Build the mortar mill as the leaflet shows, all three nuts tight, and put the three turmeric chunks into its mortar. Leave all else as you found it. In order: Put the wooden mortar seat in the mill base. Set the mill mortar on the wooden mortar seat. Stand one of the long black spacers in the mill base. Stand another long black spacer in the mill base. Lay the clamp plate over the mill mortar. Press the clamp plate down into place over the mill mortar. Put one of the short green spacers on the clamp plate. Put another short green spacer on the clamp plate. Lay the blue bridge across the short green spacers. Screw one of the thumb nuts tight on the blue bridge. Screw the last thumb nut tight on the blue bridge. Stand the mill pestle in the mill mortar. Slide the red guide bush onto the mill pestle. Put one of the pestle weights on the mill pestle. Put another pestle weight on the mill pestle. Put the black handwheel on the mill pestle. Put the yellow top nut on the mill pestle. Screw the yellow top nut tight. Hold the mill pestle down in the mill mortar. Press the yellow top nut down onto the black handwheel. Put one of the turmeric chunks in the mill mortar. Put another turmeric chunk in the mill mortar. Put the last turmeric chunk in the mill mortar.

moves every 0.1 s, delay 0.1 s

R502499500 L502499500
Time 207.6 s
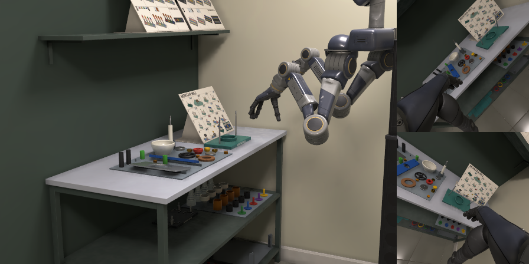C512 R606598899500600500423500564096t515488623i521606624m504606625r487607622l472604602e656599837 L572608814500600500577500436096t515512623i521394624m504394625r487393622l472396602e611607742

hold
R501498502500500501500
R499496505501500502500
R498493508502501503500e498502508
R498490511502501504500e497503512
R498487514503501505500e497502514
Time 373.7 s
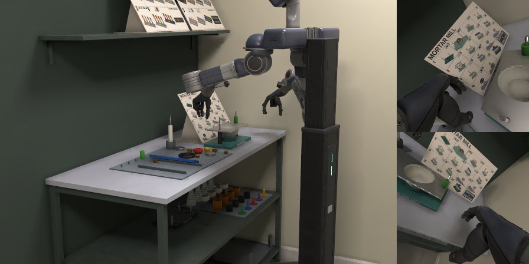C512 R600631983500600500420500560084t515497624i523596625m507596625r490540566l478539560e641623910 L502627939500600501551501414049t515485624i524421625m506421625r490460566l479461559e495572841

L463509465500493500500e496505465
L463510464499493500500e497503466
L463510464499493500500e499503468
L463509465500493500500e501503469
L463509465500492500500e502502471
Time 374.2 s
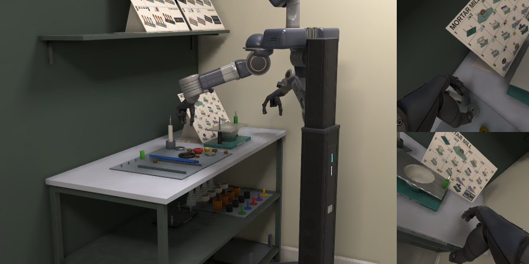C512 R600631983500600500420500560084t515497624i523596625m507596625r490540566l478539560e641623910 L481633919500600501562501422049t515485624i524421625m506421625r490460566l479461559e493574821

L463510464499492500500e503502473
L463510465499493500500e504502475
L463509465500493500500e505502477
L463509465500493500500e505501480
L463509465500493500500e504500483
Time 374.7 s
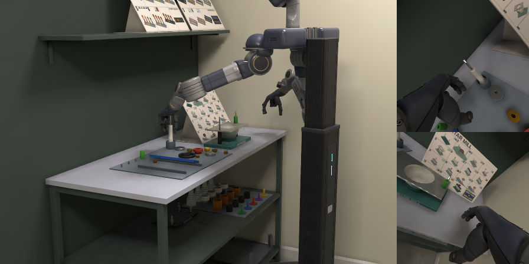C512 R600631983500600500420500560084t515497624i523596625m507596625r490540566l478539560e641623910 L461639900500600501573500432049t515485624i524421625m506421625r490460566l479461559e495576806

L463509465500492500500e504500486
L463509465499492500500e504500488
L463509465500493500500e503501491
L465509467500493500500e502501494
L469508470500493500500e501500497
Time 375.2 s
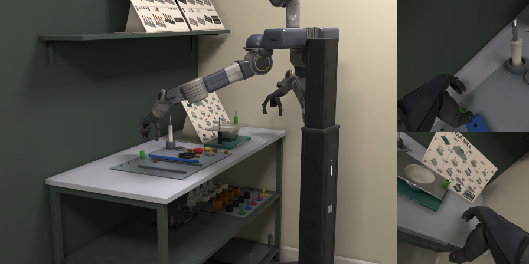C512 R599631983500600500420500560084t515497624i523596625m507596625r490540566l478539560e641623910 L439644880501600500582499443049t515485624i524421625m506421625r490460566l479461559e497576798

L475507476500495501500
L486508486
L497509495500499500500
L501506500
L501502500
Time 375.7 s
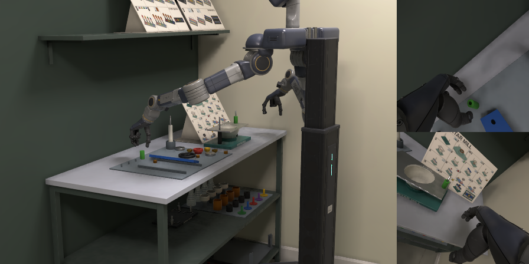C512 R599631983500600500420500560084t515497624i523596625m507596625r490540566l478539560e641623910 L430649872501600500585499448049t515485624i524421625m506421625r490460566l479461559e498577797

hold
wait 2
L501499500
L501499502
hold
hold
